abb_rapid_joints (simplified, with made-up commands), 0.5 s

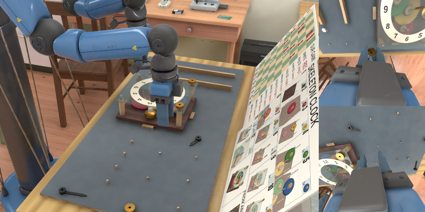R joints -1 26 76 -1 -100 0, 595 -222 123, 4 -1 -100, 1 -100 1, 37. L joints -22 1 111 0 -107 10, 414 69 125, 8 -1 -100, -22 -98 -1, 24. Torso joints 818. Base. Camera 822 -965 685, -26 79 -56, 95 31 0
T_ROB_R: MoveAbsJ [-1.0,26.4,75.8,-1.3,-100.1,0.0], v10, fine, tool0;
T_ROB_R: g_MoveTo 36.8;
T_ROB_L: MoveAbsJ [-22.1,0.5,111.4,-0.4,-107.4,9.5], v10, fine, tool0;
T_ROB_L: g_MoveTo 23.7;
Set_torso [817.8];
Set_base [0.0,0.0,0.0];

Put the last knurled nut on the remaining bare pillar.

T_ROB_R: MoveAbsJ [12.4,26.8,73.4,-1.1,-96.8,-5.2], v300, fine, tool0;
T_ROB_L: MoveAbsJ [-26.7,3.2,107.0,-0.1,-105.2,6.9], v80, fine, tool0;
T_ROB_L: g_MoveTo 0.0;
Set_base [-0.1,0.0,0.0];
